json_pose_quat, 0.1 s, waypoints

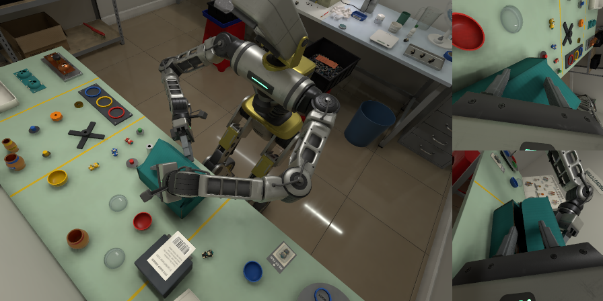R 426 -7 117, 48 86 -19, 33 2 94, 44. L 561 -8 103, 5 -66 -75, -41 -69 59, 70. Base. Camera 750 366 833, -49 -34 -80, -70 70 13
{"right": {"position": [0.426, -0.007, 0.117], "rotation": [0.074, 0.298, 0.710, 0.633], "gripper": 0.044}, "left": {"position": [0.561, -0.008, 0.103], "rotation": [0.343, 0.915, -0.188, 0.099], "gripper": 0.070}, "base": [0.000, 0.000, 0.000]}

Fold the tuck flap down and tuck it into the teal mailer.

{"right": {"position": [0.426, -0.007, 0.116], "rotation": [0.026, 0.345, 0.718, 0.604]}, "left": {"position": [0.558, -0.009, 0.103], "rotation": [0.341, 0.910, -0.209, 0.106]}}
